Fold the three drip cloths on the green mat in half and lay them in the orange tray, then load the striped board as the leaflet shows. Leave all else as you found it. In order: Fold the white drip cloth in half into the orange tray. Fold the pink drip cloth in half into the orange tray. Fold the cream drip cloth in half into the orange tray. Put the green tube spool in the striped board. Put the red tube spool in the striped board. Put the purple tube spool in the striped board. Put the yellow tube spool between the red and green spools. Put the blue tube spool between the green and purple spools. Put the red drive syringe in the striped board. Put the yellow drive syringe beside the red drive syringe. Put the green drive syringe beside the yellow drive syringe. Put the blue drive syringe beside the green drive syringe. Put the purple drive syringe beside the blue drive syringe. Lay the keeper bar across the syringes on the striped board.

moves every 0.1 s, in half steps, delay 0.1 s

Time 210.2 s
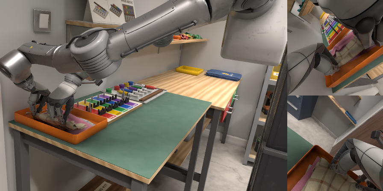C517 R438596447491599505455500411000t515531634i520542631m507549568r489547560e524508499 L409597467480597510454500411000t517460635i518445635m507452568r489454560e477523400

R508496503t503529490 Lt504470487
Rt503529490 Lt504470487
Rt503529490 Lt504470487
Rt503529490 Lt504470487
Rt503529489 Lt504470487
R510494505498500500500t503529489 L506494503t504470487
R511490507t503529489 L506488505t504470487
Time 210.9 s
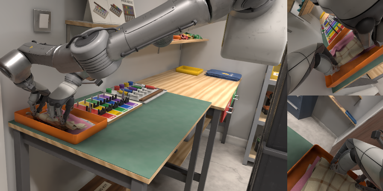C517 R438596447490599505455500411000t515531634i520543631m507549568r489547560e523508499 L409597467480597510455500411000t517460635i518445635m507452568r489454560e477523400

R511484509496500502500t503529490 L507484507t504470487
R513478509494500503500t503529490 L509480509t504470487
R513476513494500503500t503529489e495488542 L511478509t504470487
R512472515494500503500t503529489 L511472511t504470487
R514472516492500503500t503529489 L511470513t504470487
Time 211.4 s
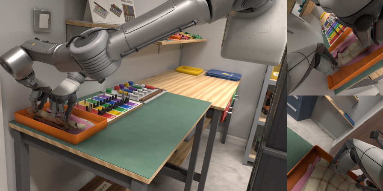C517 R439592449488599502455496411000t515531634i520543631m507549568r489547560e521502508 L410593469480597510455500411000t517460635i518445635m507452568r489454560e477523398

R514468516490500503500t503529489 L510468515t504470487
R514466518492500503500t503529489 L512466515t504470487
R514462518494500501500t503529489 L512462515t504470487
R512460517498500500500t503529489 L512460517t504470487e490484501
R512460517502500496500t503529489 L512458517t504470487
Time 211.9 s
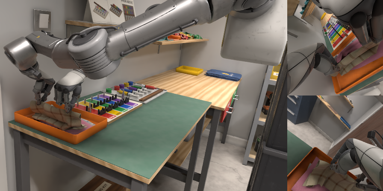C517 R441585452486599495455489412000t515531634i520543631m507549568r489547560e520496522 L412586472480597510455500411000t517460635i518445635m507452568r489454560e477522395

R512458519506500497500t503529489 L512456517t504470487
R512456519509500495500t503529489 L514456520t504470487
R514454520509500495500t503529489 L514454522t504470487
R514454522509500495500t503529489 L516454522t504470487
R516454524507500495500t503529489 L516454524t504470487
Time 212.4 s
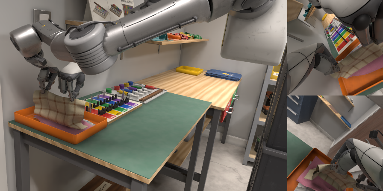C517 R444575457488599501454495411000t515531634i520543631m507549568r489547560e518481526 L414575477480597510455500411000t517460635i518445635m507452568r489454560e475518393

R516452524504500496500t503529490 L516452524t504470487
R517452526t503529490 L515450526t504470487
R517450528t503529490 L517448528t504470487
R517452528t503529489 L519452528t504470487
R519460530t503529489 L521458530t504470487
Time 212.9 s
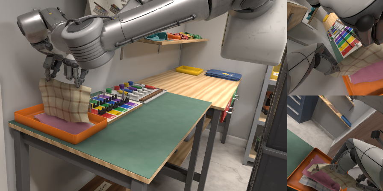C517 R447563463490599504454499411000t515531634i520543631m507549568r489547560e519466531 L417563483480597510455500411000t517459635i518445635m507452568r489454560e473515394

R521472532t503529489 L521470532t504470487
R520484534t503529489 L522484535t504470487
R522494537t503529490 L524494537t504470487
R524500541t503529490 L524498539t504470487
R526498541t503529490 L526498541t504470487
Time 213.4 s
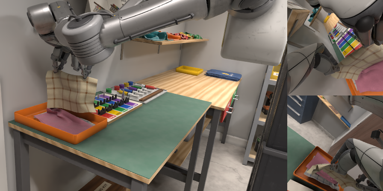C517 R452557472490599504454499411000t515531634i520543631m507549568r489547560e522459540 L422557492480597510455500411000t517459635i518445635m507452568r489454560e473514398

R526498541t503529489 L526496541t504470487
R524498537t503529489 L524496539t504470487
R520498534t503529489 L522498535t504470487
R519498530t503529489 L519500530t504470487
R517500526t503529490 L517500526t504470487
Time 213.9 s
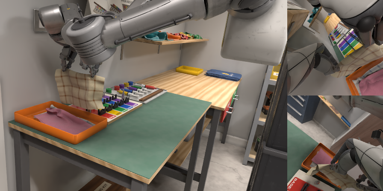C517 R457557481490599504454499411000t515531634i520543631m507549568r489547560e526458549 L427557501480597510455500411000t517459635i518445635m507452568r489454560e473515404

R514504524t503529490 L514504522t504470487
R512510517t503529489 L512508517t504470487
R511512513t503529489 L512512515t504470487
R509512511t503529489 L509510511t504470487
R505508509t503529490 L507508507t504470487
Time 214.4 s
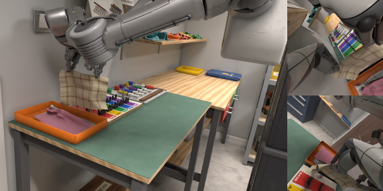C517 R460559487491599504454499411000t515531634i520543631m507549568r489547560e529459554 L430559507480597510455500411000t517459635i518445635m507452568r489454560e474516408

Rt503529490 Lt504470487
Rt503529489 Lt504470487
R504498498502500500500t503529489 Lt504470487
Rt503529489 Lt504470487
Rt503529490 Lt504470487
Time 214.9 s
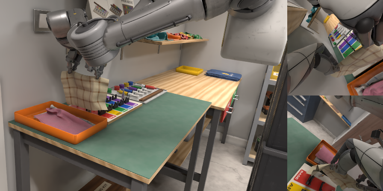C517 R460560488491599504454499411000t515531634i520543631m507549568r489547560e529460554 L431560508480597510455500411000t517459635i518445635m507452568r489454560e475517409

Rt503529490 Lt504470487
R502504500t503529489 L502504500t504470487
R502510500t503529489 L502510500t504470487
R500516498t503529489 L502516498t504470487
R500518496500498500500t503529490 L502518496t504470487
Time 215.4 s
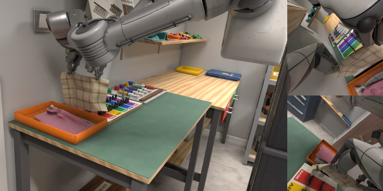C517 R460561488491599505454500411000t515531634i520543631m507549568r489547560e529461554 L431562508480597510455500411000t517459635i518445635m507452568r489454560e475517409

R499518494t503529490 L501518494t504470487
R497518494t503529489 L499516494t504470487
R495516489t503529489 L497514490t504470487
R494512485t503529489 L494512483t504470487
R490508477t503529490 L490508477500500500500t504470487
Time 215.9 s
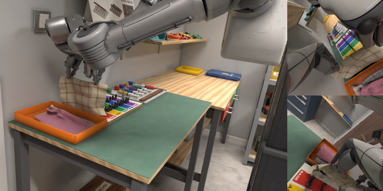C517 R459567486491599504455500411000t515531634i520543631m507549568r489547560e527466552 L430567506480597510455500411000t517459635i518445635m507452568r489454560e476519409

R489508469t503529490 L487506470t504470487
R486508464t503529489 L486508464t504470487
R484508462t503529489 L482508458t504470487
R482508460t503529489 L482508458t504470487
R484508460t503529490 L482508460t504470487
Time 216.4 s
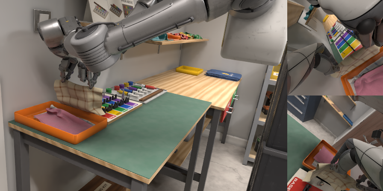C517 R455569479491600505455500411000t515531634i520543631m507549568r489547560e524469545 L426569499480597510455500411000t517459635i518445635m507452568r489454560e476520404

R486512462498500504500t503529490 L484512462t504470487
R486514466493500505500t503529490 L486516464t504470487
R485516468489500507500t503529489 L488518466t504470487
R487518468489500507500t503529489 L487520468t504470487
R489520471489500507500t503529489 L485520468t504470487
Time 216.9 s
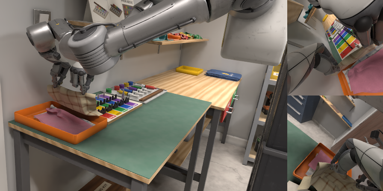C517 R450573469489599501455496411000t515531634i520543631m507549568r489547560e521477538 L421573489480597510454500411000t517459635i518445635m507452568r489454560e476520399

R487520470489500505500t503529489 L485520468t504470487
R487520468t503529489 L487520468t504470487
R489522471t503529489 L489520471t504470487
R491520471t503529489 L491520473t504470487
R491520475t503529489 L491520475t504470487
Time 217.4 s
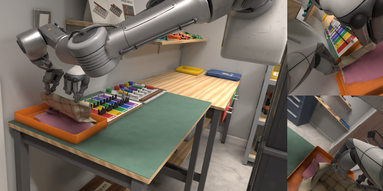C517 R446579461486599494455489411000t515531634i520543631m507549568r489547560e521488533 L417579481480597510454500411000t517459635i518445635m507452568r489454560e477521396

R490518477500502502500t503529489 L490518477t504470487
R492516477t503529489 L490516477t504470487
R492514479t503529489 L492514479t504470487
R494512481500500502500t503529489 L494512479t504470487
R494510481t503529489 L496510481t504470487
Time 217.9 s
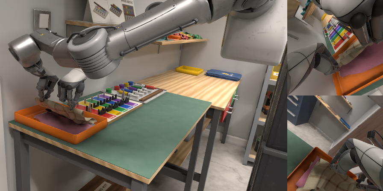C517 R443584454486599494455489412000t515531634i520543631m507549568r489547560e521495525 L413585474480598510454500411000t517459635i518445635m507452568r489454560e477522395

R496508485t503529489 L496508483t504470487
R497506488t503529489 L497506488t504470487
R499504492t503529489 L499504492t504470487
Rt503529489 L500500496t504470487
Rt503529489 L502498498t504470487
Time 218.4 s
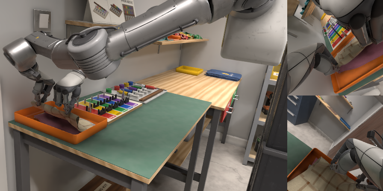C517 R441587451485599494455488412000t515531634i520543631m507549568r489547560e521499519 L412587471480597510454500411000t517459635i518445635m507452568r489454560e477522395

Rt503529489 Lt504470487
Rt503529489 Lt504470487
R504498500t503529489 Lt504470487
Rt503529489 Lt504470487
Rt503529489 Lt504470487
Rt503529489 Lt504470487
Rt503529489 Lt504470487
Rt503529489 Lt504470487
Rt503529489 Lt504470487
Rt503529489 Lt504470487
Rt503529489 Lt504470487
Rt503529489 Lt504470487
Rt503529489 Lt504470487
Rt503529489 Lt504470487
Rt503529489 Lt504470487
Rt503529489 Lt504470487
R504494502t503529489 L506494503t504470487
R506492505t503529489 L506490505t504470487
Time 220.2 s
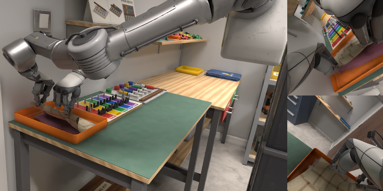C517 R441587450485599494455488412000t515531634i520543631m507549568r489547560e521499519 L411587470480598510454500411000t517459635i518445635m507452568r489454560e477522395

R507488507t503529489 L507488507t504470487
R507486507t503529489 L509486509t504470487e493490507
R507482509t503529489 L511484511t504470487
R509482511t503529489 L511482513t504470487
R511482513t503529489 L512482515t504470487
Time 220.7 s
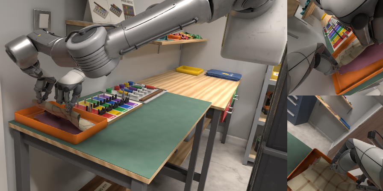C517 R442584452485599494455488412000t515531634i520543631m507549568r489547560e521496522 L413585472480598510454500411000t517459635i518445635m507452568r489454560e477521394

R513482513t503529489 L514482520t504470487
R512484515t503529489 L514482520t504470487
R514486516t503529489 L516484522t504470487
R516488518500500498500t503529489 L517486524t504470487
R518490522502500496500t503529489 L521488528t504470487
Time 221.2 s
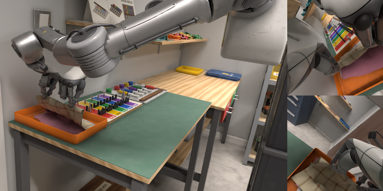C517 R444581455485599495455488412000t515531634i520543631m507549568r489547560e521492527 L415581477480598510455500411000t517459635i518445635m507452568r489454560e476521394

R521494526504498496500t503529489 L526490535t504470487
R525494531506498497500t503529489 L530492537t504470487
R527494531506500497500t503529489 L532492542t504470487
R527494533507500495500t503529489 L532492542t504470487
R525496529509500495500t503529489 L530492537t504470487
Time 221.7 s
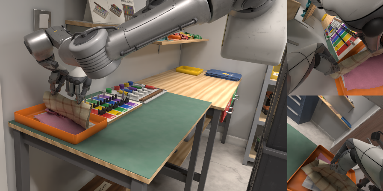C517 R449580462488599499455493411000t515531634i520543631m507549568r489547560e521485533 L422579486480598510454500411000t517459635i518445635m507452568r489454560e477522397

R521496526508500497500t503529489 L525494529t504470487
R515500514506500497500t503529490 L516498518t504470487
R508502503504500496500t503529490 L509502507t504470487
R503512494t503529490 L502512496t504470487
R501520488t503529490 L501520488t504470487
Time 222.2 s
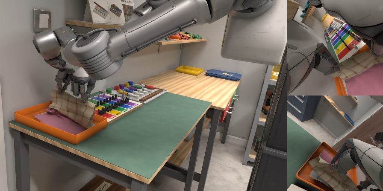C517 R453580467491600504455500411000t515531634i520543631m507549568r489547560e520479534 L426579492480597510454500411000t517459635i518445635m507452568r489454560e478523399

R500522486498500502500t503529490 L500522484t504470487
R498518486496500504500t503529489 L498518484t504470487
R498516486496500504500t503529489 L496516485t504470487
R497516488494500503500t503529489 L496514485t504470487
R496514485493500505500t503529489 L496512485t504470487
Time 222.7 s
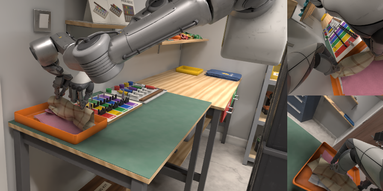C517 R451586463490599502455497411000t515531634i520543631m507549568r489547560e520486531 L424585488480597510454500411000t517459635i518445635m507452568r489454560e479525398

R495512487493500505500t503529489 L496512483t504470487
R495510487494500503500t503529489 L496510485t504470487
R495508487494500503500t503529489 L496508485t504470487
R497508488496500504500t503529489 L497504490t504470487
R497504490496500504500t503529489 L497504490t504470487
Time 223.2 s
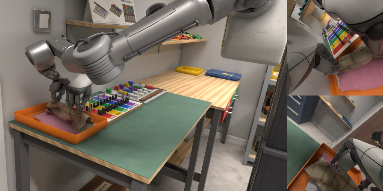C517 R449589459487599496455491411000t515531634i520543631m507549568r489547560e522495530 L422588484480597510454500411000t517459635i518445635m507452568r489454560e479526397

R499504492496500504500t503529489 L497502492t504470487
R499502494t503529489 L499500492t504470487
R500500496t503529489 L500498496t504470487
Rt503529489 L502498498t504470487
Rt503529489 Lt504470487
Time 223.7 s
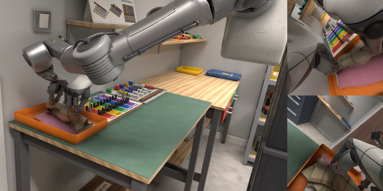C517 R448590457485599494455488411000t515531634i520543631m507549568r489547560e523499529 L421589482480597510454500411000t517459635i518445635m507452568r489454560e479526397

Rt503529489 Lt504470487
Rt503529489 Lt504470487
Rt503529489 Lt504470487
R502494500t503529489 L504494500t504470487
R504490500t503529489 L504490500t504470487
R504484500502500498500t503529489 L504484500t504470487
R504480500t503529489 L504480498t504470487
